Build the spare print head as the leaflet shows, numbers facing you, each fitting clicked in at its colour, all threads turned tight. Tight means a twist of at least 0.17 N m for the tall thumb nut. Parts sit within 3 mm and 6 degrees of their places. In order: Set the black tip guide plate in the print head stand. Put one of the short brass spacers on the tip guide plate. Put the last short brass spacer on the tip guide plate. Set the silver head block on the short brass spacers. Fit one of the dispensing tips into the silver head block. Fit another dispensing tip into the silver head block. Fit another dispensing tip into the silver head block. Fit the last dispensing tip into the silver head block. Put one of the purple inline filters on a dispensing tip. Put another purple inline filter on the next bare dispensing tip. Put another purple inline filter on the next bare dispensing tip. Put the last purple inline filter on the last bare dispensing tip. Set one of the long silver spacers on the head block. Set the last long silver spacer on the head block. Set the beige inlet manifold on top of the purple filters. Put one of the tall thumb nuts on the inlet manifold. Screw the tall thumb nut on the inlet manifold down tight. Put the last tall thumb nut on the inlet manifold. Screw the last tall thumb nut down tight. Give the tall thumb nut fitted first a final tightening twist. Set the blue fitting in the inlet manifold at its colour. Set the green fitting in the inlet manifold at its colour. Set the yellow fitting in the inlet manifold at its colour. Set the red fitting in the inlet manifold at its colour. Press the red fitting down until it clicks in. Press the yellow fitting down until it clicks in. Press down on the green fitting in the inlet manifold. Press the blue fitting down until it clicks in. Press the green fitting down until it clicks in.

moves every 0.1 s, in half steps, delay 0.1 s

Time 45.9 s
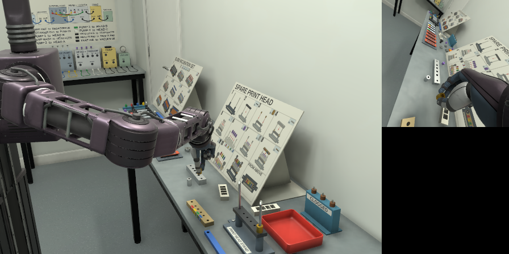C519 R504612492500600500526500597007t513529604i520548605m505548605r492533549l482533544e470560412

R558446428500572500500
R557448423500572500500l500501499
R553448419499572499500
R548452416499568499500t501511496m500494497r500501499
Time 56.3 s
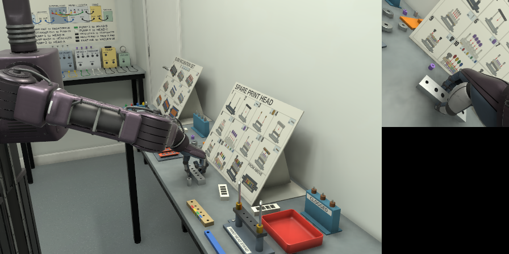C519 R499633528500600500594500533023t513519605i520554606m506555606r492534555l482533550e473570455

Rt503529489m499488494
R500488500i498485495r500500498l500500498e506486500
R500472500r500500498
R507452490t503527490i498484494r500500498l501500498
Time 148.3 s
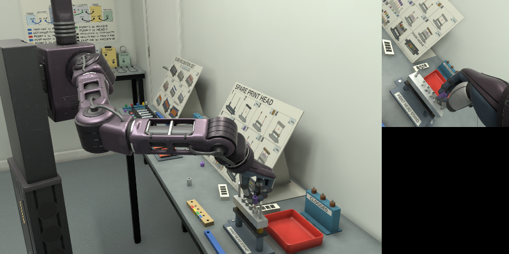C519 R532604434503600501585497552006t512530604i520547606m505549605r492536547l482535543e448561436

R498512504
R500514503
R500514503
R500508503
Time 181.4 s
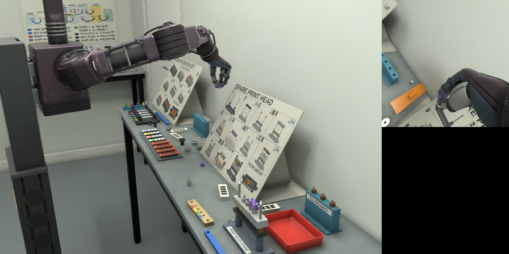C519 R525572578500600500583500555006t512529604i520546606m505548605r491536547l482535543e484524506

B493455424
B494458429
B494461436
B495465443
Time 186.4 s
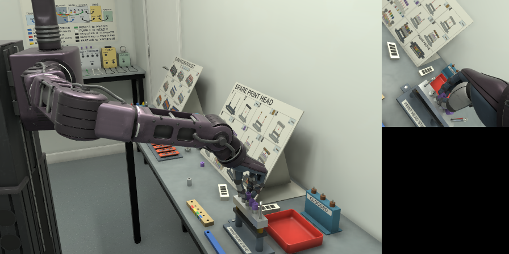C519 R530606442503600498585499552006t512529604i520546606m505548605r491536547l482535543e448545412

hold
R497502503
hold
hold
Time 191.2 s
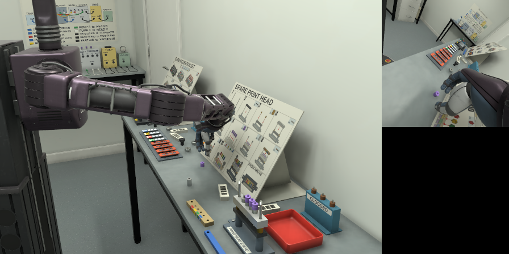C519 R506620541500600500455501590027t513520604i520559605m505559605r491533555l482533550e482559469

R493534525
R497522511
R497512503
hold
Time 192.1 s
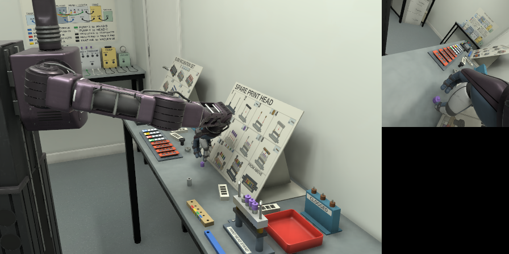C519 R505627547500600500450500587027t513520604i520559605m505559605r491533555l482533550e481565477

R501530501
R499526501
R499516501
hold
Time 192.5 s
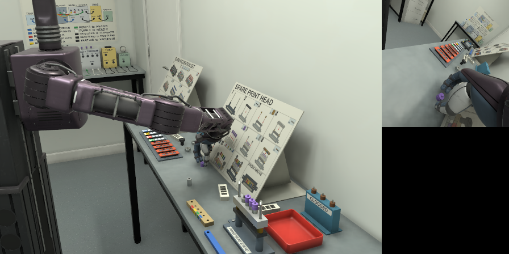C519 R505632547500600500451500587027t513520604i520559605m505559605r491533555l482533550e480568479

hold
hold
Rt500505500i500495500m500495500
hold
Rt500505500i500495500m500495500
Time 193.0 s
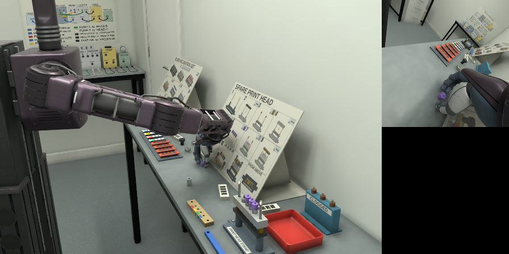C519 R505633547500600500451500587025t513521604i520558605m505558605r491533555l482533550e480569479

Rt500504500i500495500m500495500
Rt500504500i500495500m500495500
Rt500504500i500495500m500495500
Rt500504500i500495500m500495500
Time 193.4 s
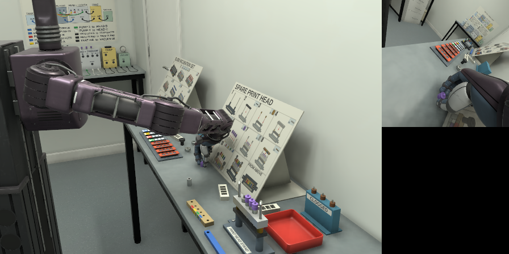C519 R505633547500600500451500587012t513526605i520551605m505552605r491533555l482533550e480569479

Rt499500500i500499500m500495500
Rt500502499i500498499m500499499
Rt501507498i499497499m500499499
Rt501510497i499496499m500498499r500500498l500500498
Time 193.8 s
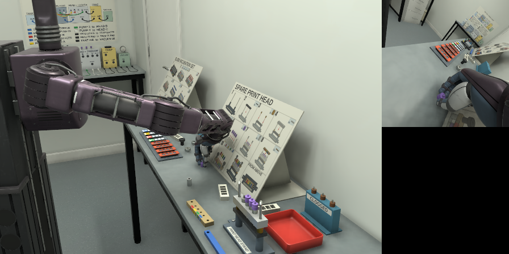C519 R505633547500600500451500587009t513526605i520549606m506548606r491533555l482533550e480569479

Rt501508498
R497496503t501508498m499497498r500500497
R497480500i499495498l501500498
R499458496r500500498e509472486
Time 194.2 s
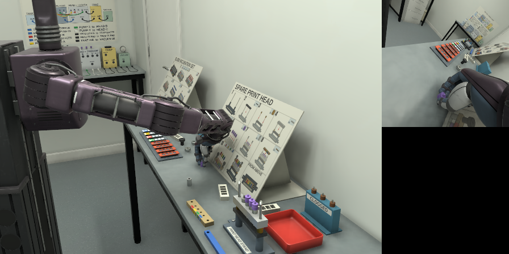C519 R505633547500600500451500587007t513529604i520549606m505548605r492533553l482533548e480568479

R502434482500504500500m500497499r500500498l501500498e510456464
R506422462500510500500r500500498l500500498e510446442
R511420435500522500500r500500498e504448415
R518426416500532500500t500509497i499494498r500501498l500501498e493448398
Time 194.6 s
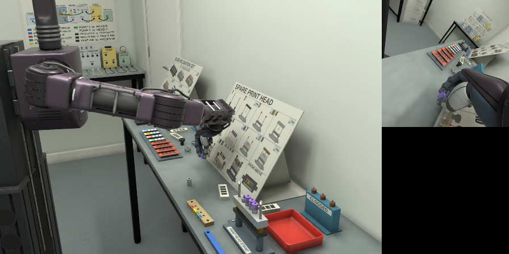C519 R506623543500600500453500588007t513529604i520549605m505548605r492533551l483533546e482562473

R518438407501540501500t501510497m500496498e483456393
R518450407501542501500e477460401
R517458412500544500500t501510497r500501499l500501499e473466411
R516464417500544500500e468466418
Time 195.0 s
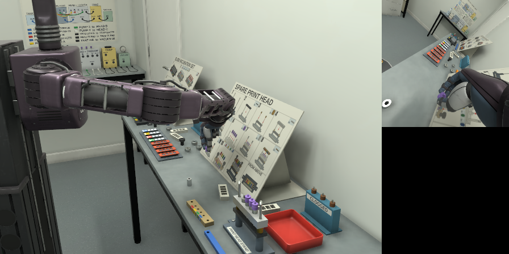C519 R510610526500600500476500597007t513529604i520549605m505548605r492534549l482534544e479553453

R516468420500542500500
R515470421499542501500
R516470423499542501500r500501499l500501499
R515472424500542500500
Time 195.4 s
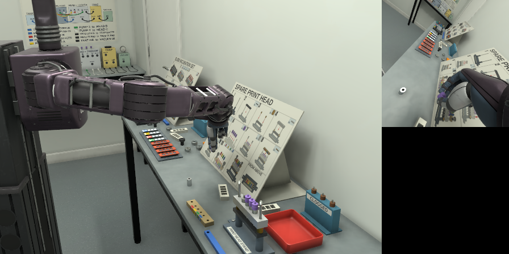C519 R514603508500600500509500600007t513529604i520549605m505548605r492535548l482535543e471545434

R516474423500542500500e458474446
R515474421500544500500
R515476421499544501500
R515478421499542501500
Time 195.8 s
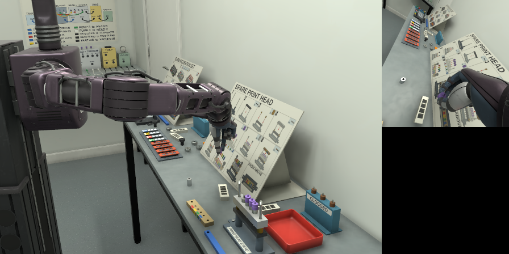C519 R517599494500600501534499594007t513529604i520549605m505548605r492535547l482535542e465542426

R518478419499542499500
R518478416499542499500
R517478412499544499500e458488466
R520480406500544500500e458486468
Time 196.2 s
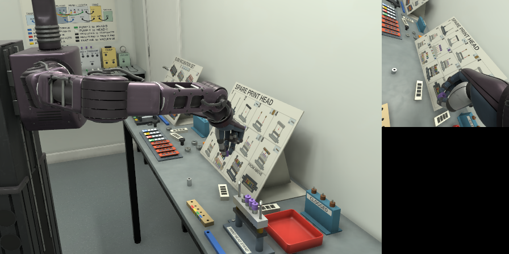C519 R521595478500600500559500581007t513529604i520549605m505548605r492535547l482535542e457540418

R520486400500542500500
R521492399499538501500
R520506406499532501500
R516520420497524500500
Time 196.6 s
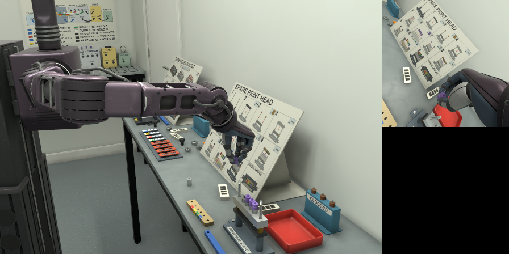C519 R525592459500600501579500561007t513529604i520549605m505548605r492535547l482535542e450539413

R511540444
R506550468499504499500
R502548487
R500538497
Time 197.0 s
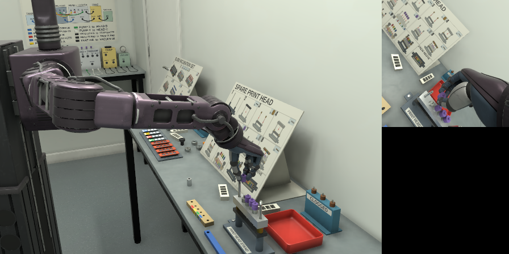C519 R528598447500600500585500552007t513529604i520549605m505548605r492535547l482535542e448542411

R500520503
R498508504
hold
hold
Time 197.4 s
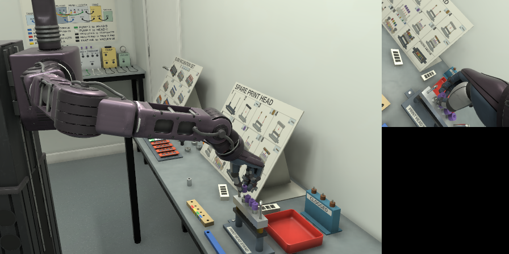C519 R528604446500600500585500552007t513529604i520549605m505548605r492535547l482535542e448544412

hold
R500498500504500502500
R500500500507500502500
R500502500508500503500
R500506500507500502500
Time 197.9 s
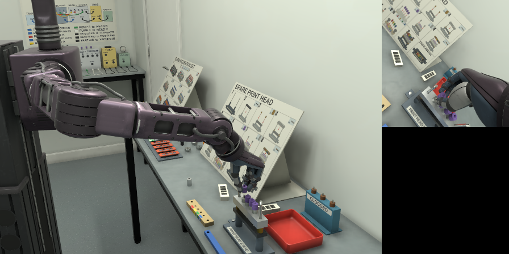C519 R528604446499600502585500552007t513529604i520549605m505548605r492535547l482535542e448544412

R499510501
R499514501
R497514503
R499514501
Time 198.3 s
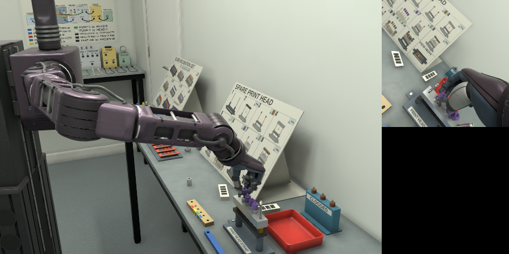C519 R528606446498600505585499552007t513529604i520549605m505548605r492535547l482535542e448546412

R499510501
hold
hold
Rt500507497i499495498m500498499
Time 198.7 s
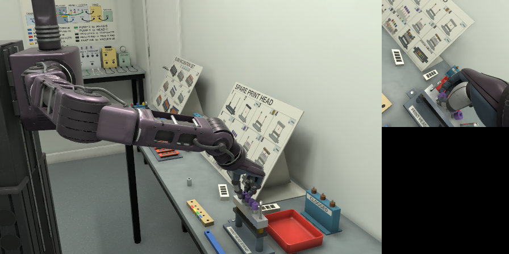C519 R528608446498600505585499552007t513529604i520549605m505548605r492535547l482535542e449546412

Rt500502500i500498500m500499500
Rt500499500i500501500m500501500
Rt500497500i500503500m500503500
Rt500495500i500505500m500505500
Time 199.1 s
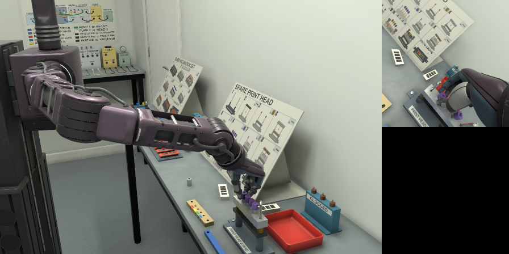C519 R528608446498600505585499552009t513527605i520550606m505549605r492535547l482535542e449546412

Rt500490500i500511500m500511500r500500503l500499503
Rt500493500i500508500m500509500r500499503l501497503
Rt500496500r500499506l500499504
Rm500501500l501498503
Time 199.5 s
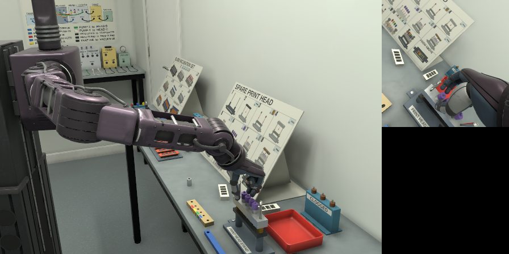C519 R528608446498600505585499552027t513519605i520559606m505559605r492535550l482533545e449546412

Rr500499504
Rr500500502l501499502
Rr500500502
Rl500500501
Rl500500501
R498496504
R497480503
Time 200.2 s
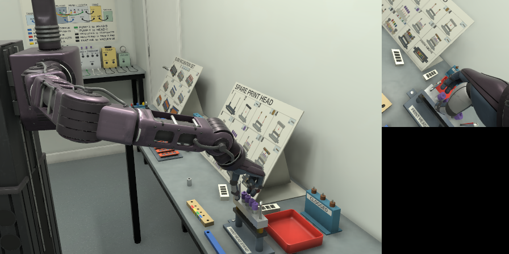C519 R528608446498600505585499552028t512519605i520560606m505559605r492534555l482532549e449546412

R497460503l500501501e496482498
R497442503e490474495
R495436507
R488444522500498500500
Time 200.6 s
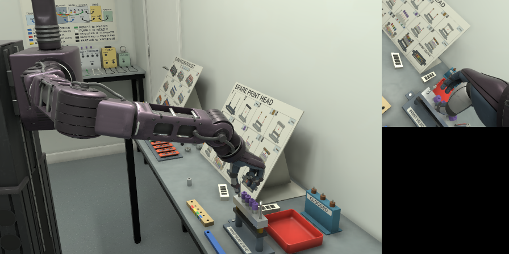C519 R528602446499600505585499552028t512519605i520560606m505559605r492534556l482533550e448543411

R478458542500494500500
R466478569500484500500
R455494590499474499500
R447512605499466499500
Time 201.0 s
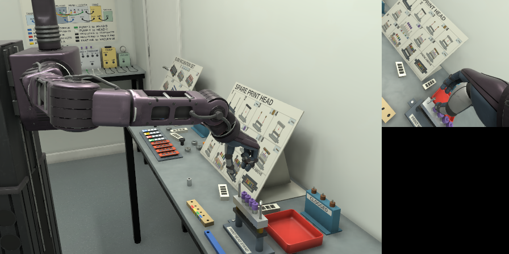C519 R525593453499600505583498556028t512519605i520560606m505559605r492534556l482533550e446541411

R443524609499462499500e519500512
R444532608499458499500e528498518
R444534605499456499500
R447540602497456500500
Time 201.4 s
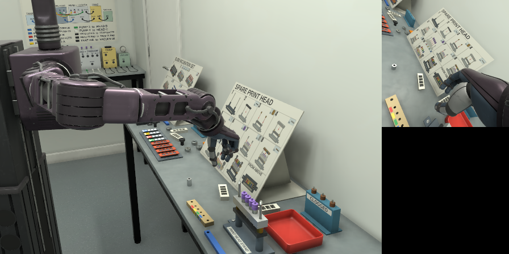C519 R514597473499600503567498574028t512519605i520560606m505559605r492534556l482533550e450540413

R449544601499458499500
R449550601499458499500
R449554598499460499500
R452558593499464499500e552522550
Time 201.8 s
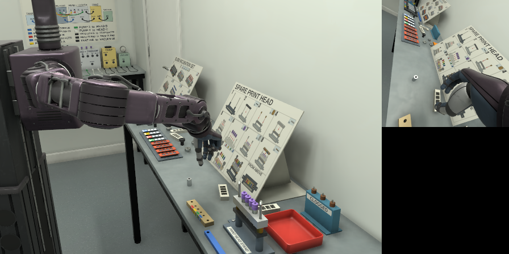C519 R504606492499600501543499590028t512519605i520560606m505559605r492534556l482533550e458543419

R455562584499468499500e549520553
R464560568499476499500
R474556548499484499500
R483544529500492500500
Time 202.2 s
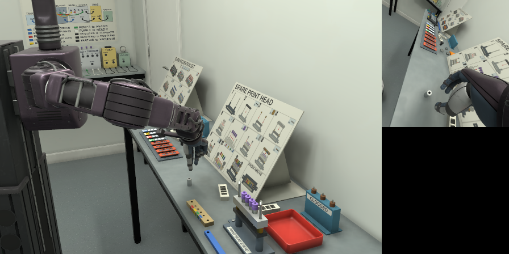C519 R496617508500600500522500598028t512519605i520560606m505559605r492534556l482533550e468547430

R491534514
R495520507
hold
hold
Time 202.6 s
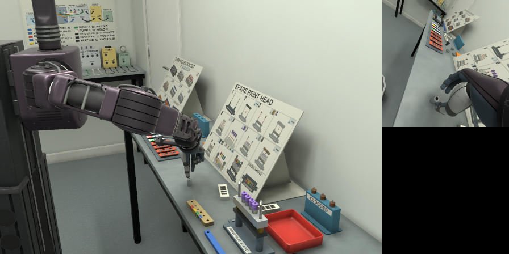C519 R494625512500600500518500598028t512519605i520560606m505559605r492534556l482533550e470552433

R499498501
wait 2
R499514501
R499530501500498497500
R499536501
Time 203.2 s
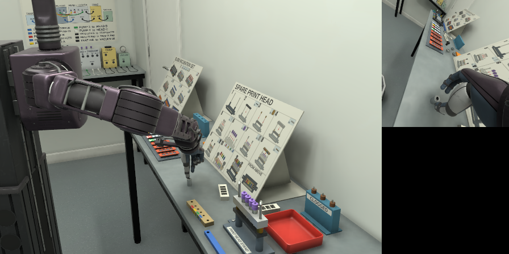C519 R494625512500600500518500598028t512519605i520560606m505559605r492534556l482533550e470552433

R499530501
R499516501
hold
R499500501
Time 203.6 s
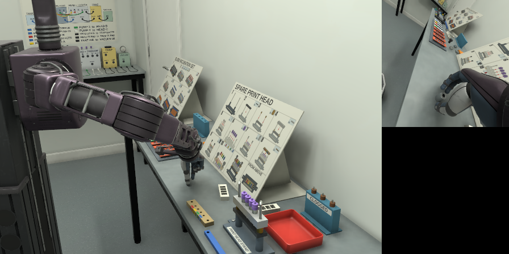C519 R494631512501600500518500598028t512519605i520560606m505559605r492534556l482533550e470556434

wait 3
Rt500505500i500494500m500496501
hold
Rt500505500i500494500m500495500
Rt500505500i500494500m500494500
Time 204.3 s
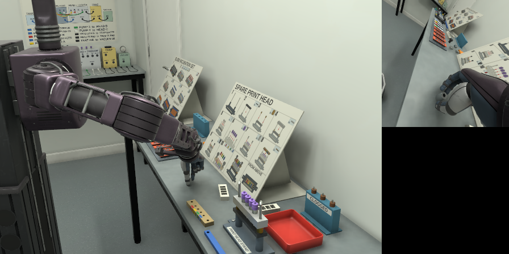C519 R494631512501600500518500598021t513522605i520555606m505556606r492534556l482533550e470556434

Rt500504500i500494500m500494500
Rt500505500i500494500m500494500
Rt500505500i500494500m500494500
Rt500500499i500494500m500498500
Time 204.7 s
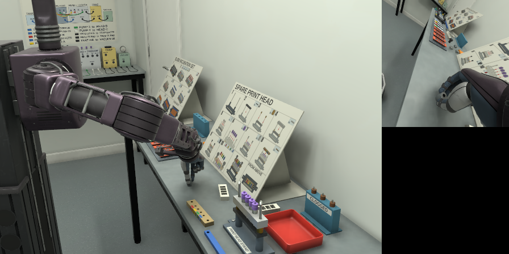C519 R494631512501600500518500598010t513527605i520549606m505550606r492534556l482533550e470556434

Rt501505498i499497498m500498498
Rt501511496i498496497m500496497r500500498l500500498
R499498501t502513496
R499482501t501510498r500500497
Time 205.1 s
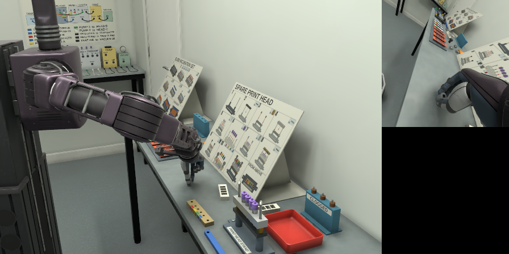C519 R494631512501600500518500598008t512527604i520547606m505548605r492534555l482533550e470556434

R499464496t501508498l501500498
R500448479500506500500i499495498r500500498
R501440456500510500500r499500498l500500498e469460455
R506434432500518500500t501509497r499500498l500500498e454458441
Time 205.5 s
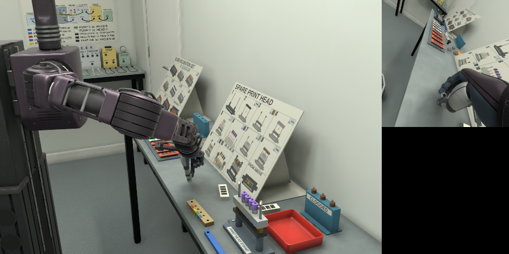C519 R494626510501600500519500598007t512528604i520547605m505548605r492534552l483533547e469553432

R512434416500526500500r500500498e441462432
R518438407499532501500t502510497i499495499m500495498r500500498l500500498e432470435
R523442403499536501500t502511496i499494498r500501498e429476437
R528448404500538500500r500501498l500501498e429484446
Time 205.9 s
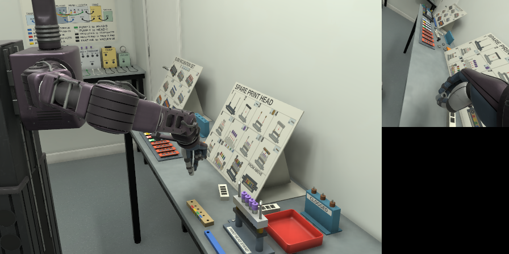C519 R497613495501600500534499594007t512528604i520548605m505548605r492534550l482533545e458545419

R534450401500540500500e433486453
R538454403500540500500m499494497r500501499e443494465
R540454404499540501500e449490471
R542460407499540501500
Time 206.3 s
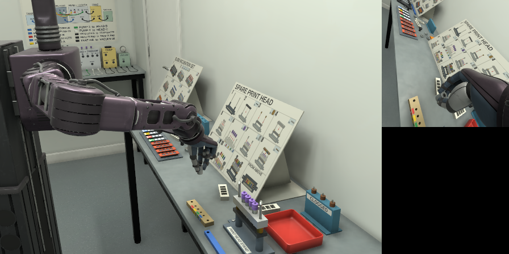C519 R503603475501600500557499582006t513529604i521547605m505548605r492535548l482534543e446542410

R547462406500540500500
R551464405500540500500
R554466405499540499500
R559468408499538499500
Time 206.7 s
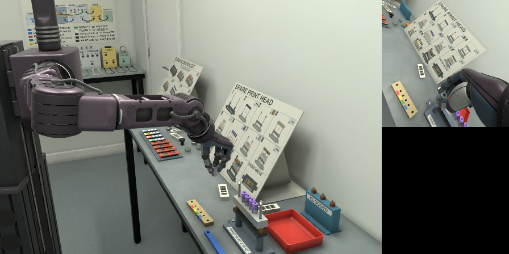C519 R512596457500600501577499564006t513529604i521547605m505548605r492535548l482534543e439542407

R562474411499536499500
R563482415500532500500e525488512
R561490425499526501500
R555500439497520500500
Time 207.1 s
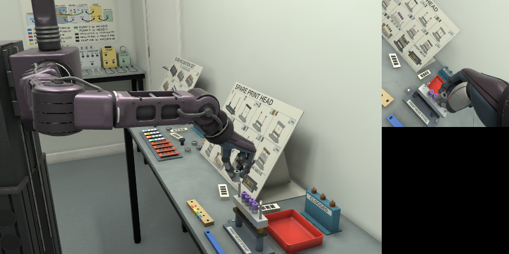C519 R524591438500600501590499543006t513529604i521547605m505548605r492535548l482534543e441541408

R546512455499512499500
R531520472499506499500
R518522487t501510497i498493497m500495498r500501499l500501499
R507514496
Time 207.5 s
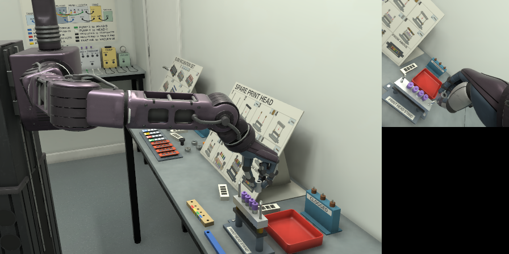C519 R534593428500600501594500534006t513529604i521547605m505548605r492535548l482534543e447541411

hold
R497498503499500499500
hold
hold
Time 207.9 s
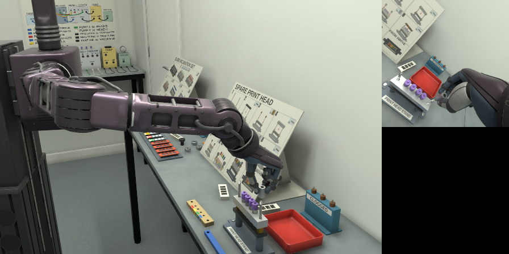C519 R535595428500600500594500534006t512529604i520547605m505548605r492536547l482535542e448541412

hold
R497506503499500499500
R497512503497500497500
R497516503
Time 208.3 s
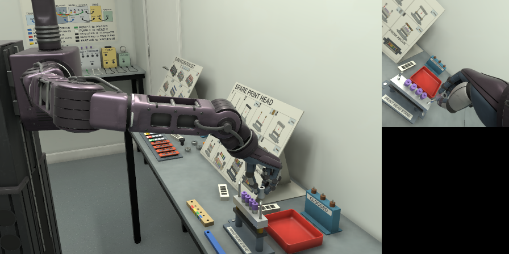C519 R535595428501600499594499534006t512529604i520547605m505548605r492536547l482535542e448541411

R497516503
R497520503
R497524503
R500536503
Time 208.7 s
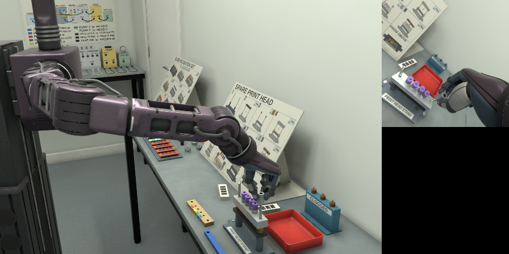C519 R535599428502600499594499534006t512529604i520547605m505548605r492536547l482535542e448543411

R499544501
R499542501
R497530503
R497516503
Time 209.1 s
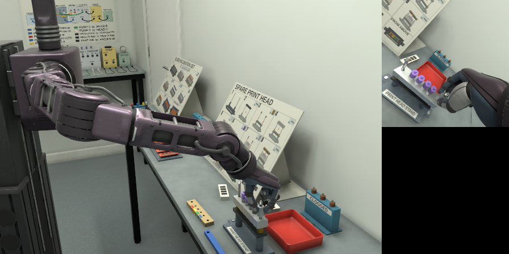C519 R535607428502600499594499534006t512529604i520547605m505548605r492536547l482535542e449546412

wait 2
Rt502509498i499495499m500497499
Rt501503500i500498500m500499500
Rt500499500i500501500m500501500
R500500503t500497500i500503500m500503500
